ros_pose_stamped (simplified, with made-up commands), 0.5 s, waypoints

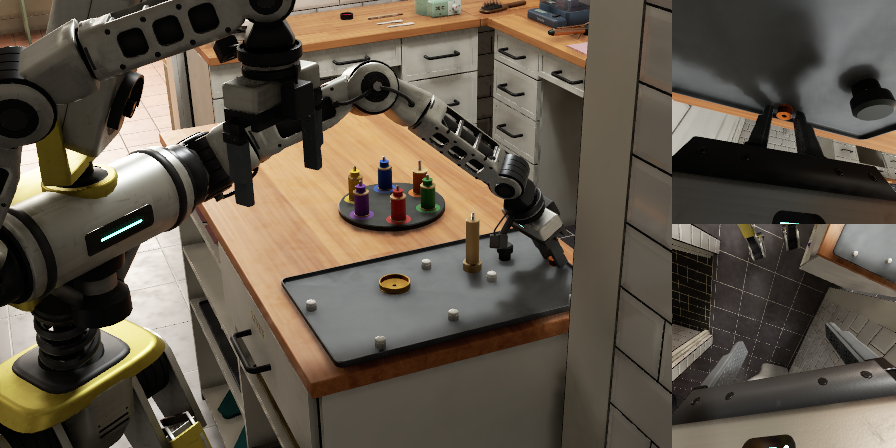R 404 5 432, 0 0 -100, 0 100 0, 110. L 428 707 22, 23 45 -86, -89 45 0, 30. Base. Camera 1071 -747 848, -56 71 -43, 80 60 -5
right_pose: {position: {x: 0.4036, y: 0.0046, z: 0.4319}, orientation: {x: 0.000, y: -1.000, z: 0.000, w: 0.000}}
right_gripper: {position: 0.1100}
left_pose: {position: {x: 0.4278, y: 0.7068, z: 0.0218}, orientation: {x: -0.507, y: 0.822, z: 0.136, w: 0.221}}
left_gripper: {position: 0.0303}
base: {forward: 0.0000, left: 0.0000, turn_left: 0.000}

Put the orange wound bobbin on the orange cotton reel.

left_pose: {position: {x: 0.4280, y: 0.7067, z: 0.0293}, orientation: {x: -0.507, y: 0.822, z: 0.137, w: 0.221}}
left_gripper: {position: 0.0143}
base: {forward: 0.0004, left: -0.0004, turn_left: 0.000}
